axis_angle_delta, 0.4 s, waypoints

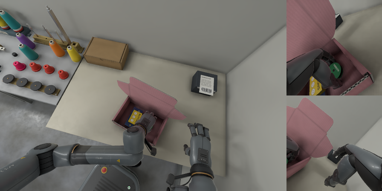R 559 -182 160, 42 10 -90, 88 22 43, 72, tips 17 2 124, 28 90 125, 6 91 125, -17 91 121. L 537 -13 19, 0 1 -100, -100 2 0, 61, tips 17 -11 124, 27 -86 125, 6 -90 125, -17 -91 121. Base. Camera 410 -21 695, 35 16 -92, 51 -86 5

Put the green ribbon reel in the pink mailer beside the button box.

right position: 0.0 0.0 0.0; gripper: 7.2; thumb: 0.0 0.0 0.0; index: 0.0 0.0 0.0; middle: 0.0 0.0 0.0; ring: 0.0 0.0 0.0
left position: -0.3 0.3 5.3; rotation: 0.62 0.75 -0.23 0.2; gripper: 7.1; thumb: 0.0 0.8 0.0; index: 0.0 -0.5 0.0; middle: 0.0 -0.1 0.0; ring: 0.0 0.0 0.0
base: 0.0 0.0 0.0
